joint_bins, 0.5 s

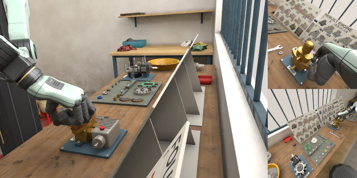R joints 51 42 61 38 -93 -60, 590 -414 81, -1 14 -99, 96 29 3, 8, tips 22 36 129, 24 76 131, 8 52 89, -14 48 80. Torso joints 640. Base. Camera 936 -872 363, -32 89 -32, 95 31 -7

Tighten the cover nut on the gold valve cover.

128 129 126 129 127 125 4 128 133 128 128 124 128 128 128 128 128 128 128 128 128 128 128
